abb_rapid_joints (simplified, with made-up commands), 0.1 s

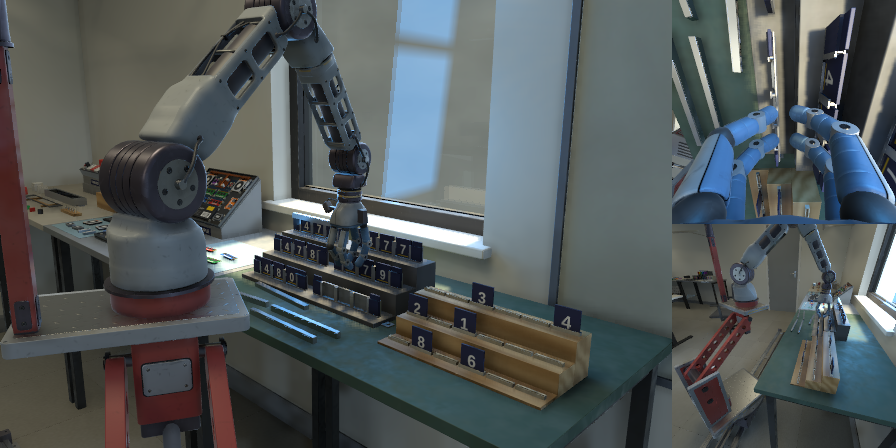R joints 54 42 106 1 32 9, 541 -439 120, 1 0 -100, 44 -90 0, 12, tips 19 -14 146, 18 14 146, -18 14 146, -18 -14 146. Torso joints 522. Base. Camera -746 -1 516, 93 -29 -22, -30 -95 0
MoveAbsJ [53.9,42.1,106.2,1.3,31.5,9.0], v10, fine, tool0;
g_MoveTo 11.9;
Set_thumb [18.5,-14.0,146.2];
Set_index [18.4,13.9,146.2];
Set_middle [-18.4,14.1,146.3];
Set_ring [-18.4,-14.1,146.3];
Set_torso [521.9];
Set_base [0.0,0.0,0.0];

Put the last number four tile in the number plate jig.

MoveAbsJ [59.8,41.0,106.8,0.8,32.2,3.5], v400, fine, tool0;
g_MoveTo 11.8;
Set_thumb [18.5,-13.4,146.2];
Set_index [18.4,13.6,146.2];
Set_middle [-18.4,13.6,146.3];
Set_ring [-18.4,-14.2,146.3];
